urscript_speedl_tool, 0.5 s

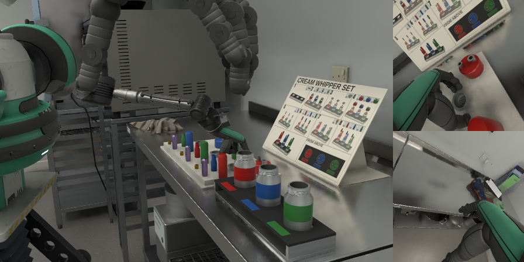R -28 28 287, -1 100 0, 99 1 -13, 96, tips 15 -12 123, 21 106 124, 4 106 125, -13 107 122, -28 104 102. L 106 400 1123, 1 100 0, -87 1 -48, 53, tips 15 -13 124, 24 -81 126, 6 -81 125, -10 -40 66, -22 -39 60. Base. Camera 426, -1 25 97, 100 3 0

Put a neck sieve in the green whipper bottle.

speedl(in_tool([0.000, 0.000, 0.000, 0.00, 0.00, 0.00]), a=5) # right
rq_move(0) # right
set_thumb([0.000, 0.000, 0.000]) # right
set_index([0.000, 0.000, 0.000]) # right
set_middle([0.000, 0.000, 0.000]) # right
set_ring([0.000, 0.000, 0.000]) # right
set_little([0.000, 0.000, 0.000]) # right
speedl(in_tool([0.000, 0.000, -0.003, 0.00, 0.00, 0.00]), a=5) # left
rq_move(144) # left
set_thumb([0.000, -0.010, 0.000]) # left
set_index([-0.001, 0.019, 0.000]) # left
set_middle([0.000, 0.011, 0.000]) # left
set_ring([0.000, 0.000, 0.000]) # left
set_little([0.000, 0.000, 0.000]) # left
set_base([0.000, 0.000, 0.000])
